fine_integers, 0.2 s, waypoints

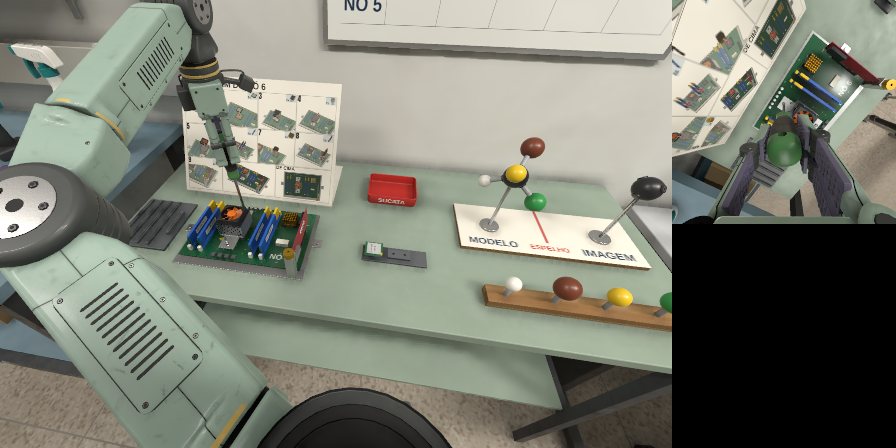R 726 320 201, 0 0 -100, -84 -54 0, 32. Base. Head 9 46. Camera 236 12 529, 69 10 -72, 15 -99 0
72598,32019,20066,-27569,15042,-12,3170,0,0,0,1510,7996

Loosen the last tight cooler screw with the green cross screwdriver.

72721,32020,20098,-22731,21681,-23,2306,3,24,1,1505,7995
